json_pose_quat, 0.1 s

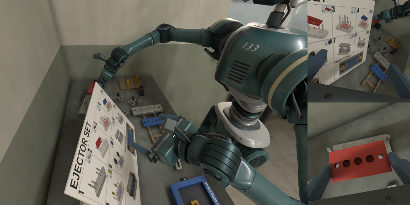R 661 -256 986, 59 1 -81, 0 -100 0, 104. L 429 189 1093, 52 -75 -40, -71 -64 28, 110. Base. Camera 484 504 1424, -14 -80 -58, -99 12 7
{"right": {"position": [0.661, -0.256, 0.986], "rotation": [0.003, -0.950, -0.001, -0.311], "gripper": 0.104}, "left": {"position": [0.429, 0.189, 1.093], "rotation": [0.324, 0.793, -0.269, 0.440], "gripper": 0.110}, "base": [0.000, 0.000, 0.000]}

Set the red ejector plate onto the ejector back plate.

{"right": {"position": [0.677, -0.256, 0.982], "rotation": [0.003, -0.950, -0.001, -0.313], "gripper": 0.094}}
